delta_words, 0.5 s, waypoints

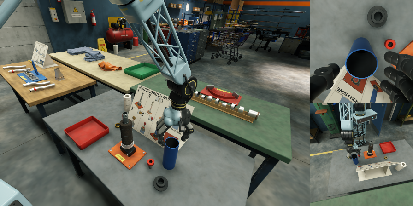R 108 496 476, 0 100 0, -100 0 -2, 81, tips 0 -52 176, 30 49 178, 0 53 178, -30 49 178. Base. Camera 702, 2 54 84, 100 -4 0

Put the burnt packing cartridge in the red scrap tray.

R left 91 up 130 away 29 tipaway 0 close 4t500501500i500500500m500496500r500500500 B500500500
